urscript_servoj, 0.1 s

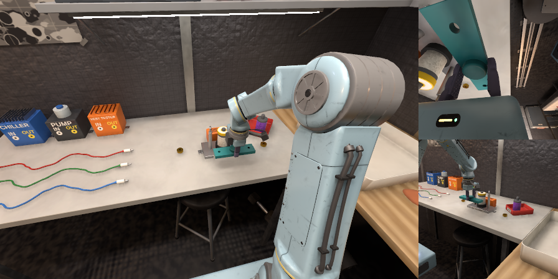R joints 27 18 27 113 -26 60 -100, 485 -39 949, 0 0 -100, -100 2 0, 43. Torso joints 428. Base. Head -12 40. Camera 23 166 1425, 75 -16 -64, -21 -98 0
servoj([0.4749, 0.3173, 0.4709, 1.9706, -0.4598, 1.0436, -1.7374])
rq_move(103)
set_torso([0.428])
set_base([0.000, 0.000, 0.0000])
set_head([-0.2150, 0.6919])

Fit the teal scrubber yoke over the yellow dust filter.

servoj([0.4426, 0.3524, 0.4706, 1.7844, -0.5187, 1.2309, -1.7982])
rq_move(136)
set_head([-0.2160, 0.6917])
